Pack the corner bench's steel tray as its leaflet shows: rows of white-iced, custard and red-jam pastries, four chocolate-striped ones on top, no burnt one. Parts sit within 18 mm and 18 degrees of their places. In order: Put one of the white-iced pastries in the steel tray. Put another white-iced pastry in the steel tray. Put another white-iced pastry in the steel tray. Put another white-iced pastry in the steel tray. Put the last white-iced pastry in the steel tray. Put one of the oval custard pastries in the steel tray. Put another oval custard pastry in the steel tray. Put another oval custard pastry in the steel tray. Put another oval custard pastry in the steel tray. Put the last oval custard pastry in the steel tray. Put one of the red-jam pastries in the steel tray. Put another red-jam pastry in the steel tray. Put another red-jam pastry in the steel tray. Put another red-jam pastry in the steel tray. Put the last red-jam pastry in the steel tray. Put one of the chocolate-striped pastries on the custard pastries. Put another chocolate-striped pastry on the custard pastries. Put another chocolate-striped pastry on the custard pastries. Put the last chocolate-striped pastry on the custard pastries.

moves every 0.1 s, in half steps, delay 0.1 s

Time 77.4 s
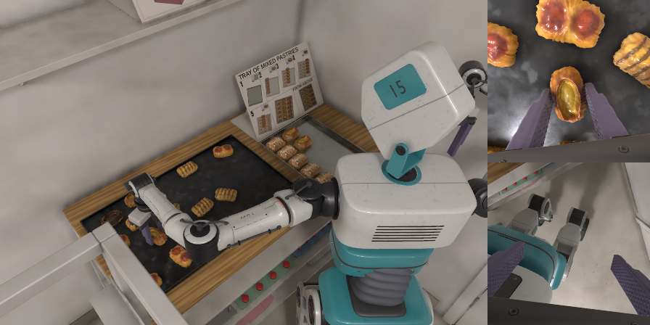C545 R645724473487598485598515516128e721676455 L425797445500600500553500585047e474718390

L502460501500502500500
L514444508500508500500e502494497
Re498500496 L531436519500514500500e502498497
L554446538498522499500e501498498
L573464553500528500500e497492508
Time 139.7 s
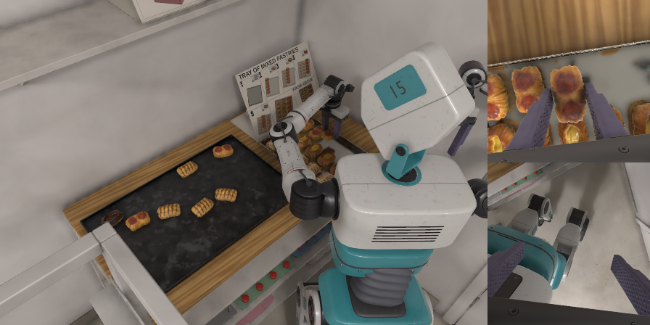C545 R645724473487598485598515516128e721676455 L591786565513599511566500425047e535731501

hold
L497500500500498500500
hold
hold
L502522501500502500500
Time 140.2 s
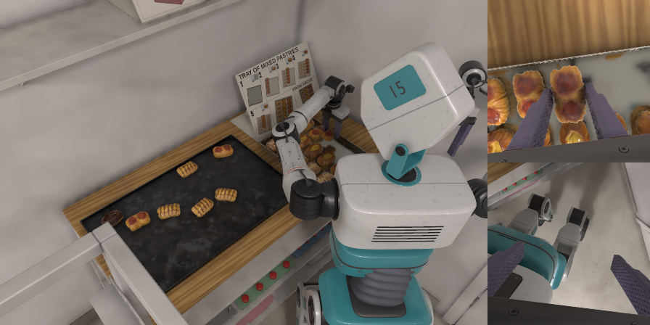C545 R645724473487598485598515516128e721676455 L591786566513599511566500425047e535731501

L500544503
L499550502
L499538502501500498500
L500520500
L500506500
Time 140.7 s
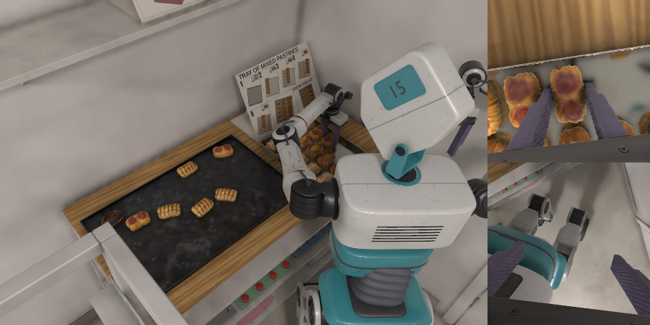C545 R645724473487598485598515516128e721676455 L591796567513598511566500424047e536735501

hold
hold
L500500500500500500515
hold
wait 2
L500496500
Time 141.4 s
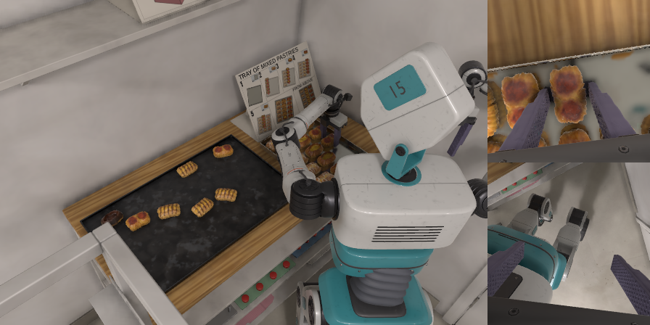C545 R645724473487598485598515516128e721676455 L591796567513598512565500424062e535736500

L500470500
L496444499499502502500
L468432495499506502500
L438438491498508503500
L413454487498510503500
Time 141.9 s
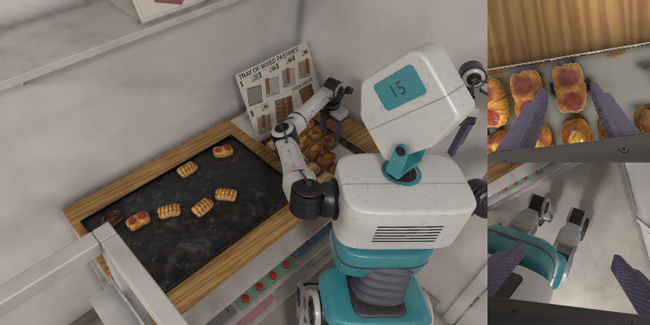C545 R645724473487598485598515516128e721676455 L589786566513599511564500423062e533731501

L404470485496512505500
L397482485496512505500
L396488486495510503500
L394492485495510503500
L397494485498512503500
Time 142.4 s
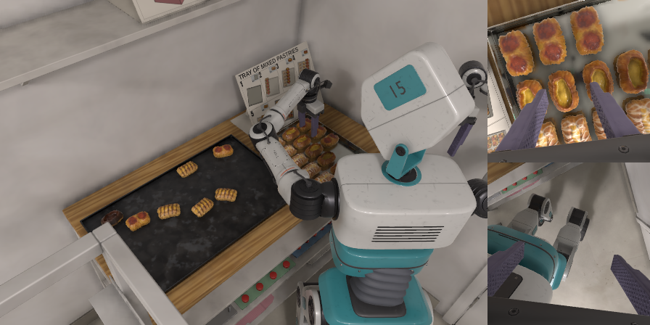C545 R645724473487598485598515516128e721676455 L563778563510599507556500417062e515728497

L396496483499512504500
L394498485496510505500
L394498485496510505500
L396500486496510505500
L396502486498510506500
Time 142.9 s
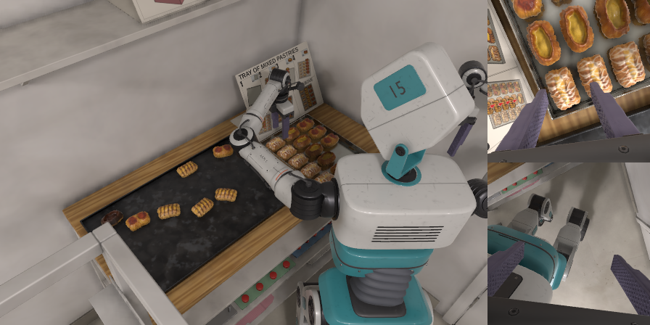C545 R645724473487598485598515516128e721676455 L534777558508600504547500412062e499727489

L394502485498510506500
L394504485499512504500
L394506485499512504500
L394508485498510506500
L397510485498510506500
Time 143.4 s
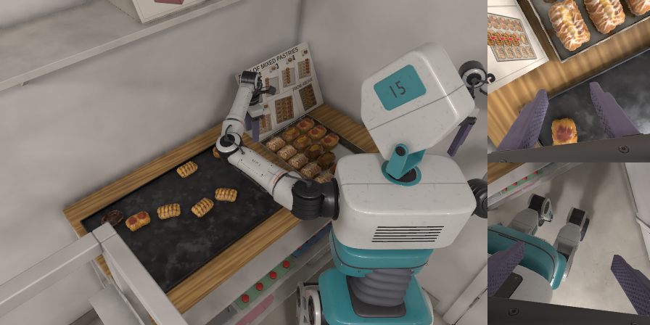C545 R645724473487598485598515516128e721676455 L505778554504600502537500407062e489726480

L402516485499510504500
L408524488499510504500
L431532491499508504500
L458536495499506504500
L481524498
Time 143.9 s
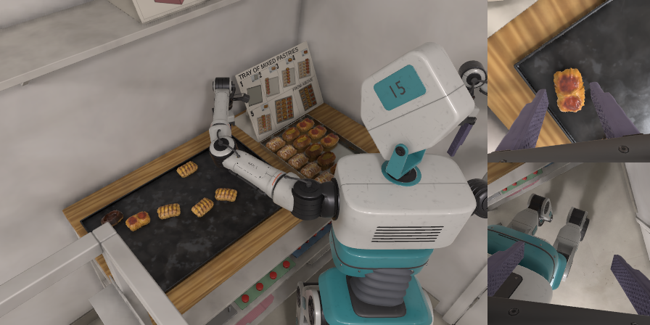C545 R645724473487598485598515516128e721676455 L481783551501600500528500404062e485726476

L493508499
hold
hold
L503524500
L503548500
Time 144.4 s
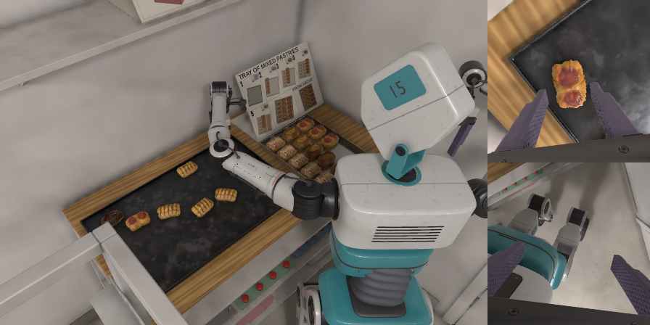C545 R645724473487598485598515516128e721676455 L478787550500600500527500404062e485727476

L501550498
L502536501
L500518500
L500506500
hold
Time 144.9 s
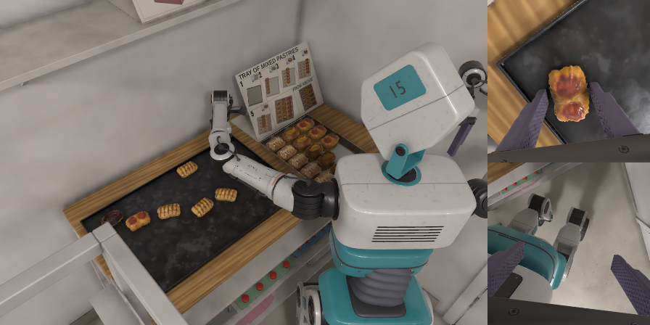C545 R645724473487598485598515516128e721676455 L478796550500600500527500404062e485730475

hold
L500500500500500500484
hold
hold
hold
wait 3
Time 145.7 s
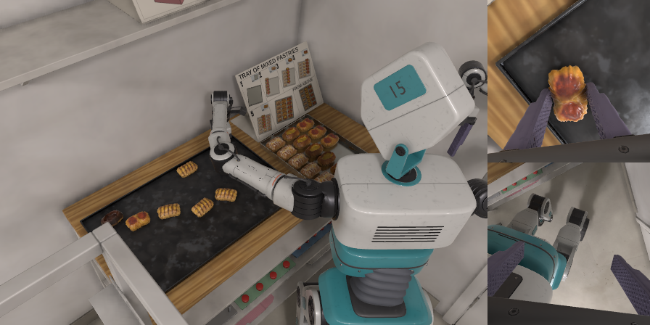C545 R645724473487598485598515516128e721676455 L478797550500600500527500404050e485730475

hold
hold
L500480500
L503458500498498499500
L514438501
